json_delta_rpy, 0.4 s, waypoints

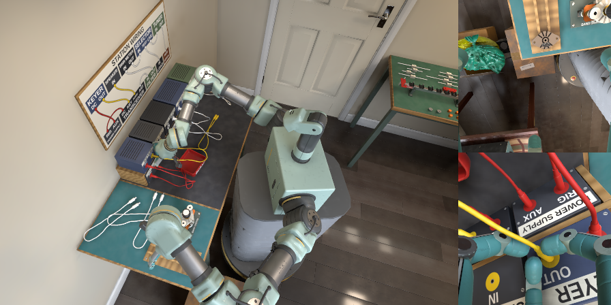R 578 -192 121, 47 -18 -86, 88 22 43, 14, tips 0 -15 132, 14 7 132, -12 6 130. L 458 282 310, 0 0 -100, 0 -100 0, 142, tips 0 82 147, 71 -41 147, -71 -41 147. Base. Camera 352 508 1190, -8 -55 -83, -100 6 5

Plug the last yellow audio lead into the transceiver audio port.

{"right": {"position": {"x": -24.8, "y": 6.3, "z": 19.1}, "rotation": {"roll": 1.7, "pitch": 4.3, "yaw": -0.5}, "grip": 0.18, "thumb": {"thumb_x": 0.0, "thumb_y": -5.7, "thumb_z": 0.7}, "index": {"index_x": 3.1, "index_y": 3.2, "index_z": 1.2}, "middle": {"middle_x": -6.8, "middle_y": 5.6, "middle_z": 2.3}}, "left": {"position": {"x": -0.4, "y": -0.2, "z": 0.3}, "rotation": {"roll": 0.0, "pitch": -0.1, "yaw": 0.0}}}
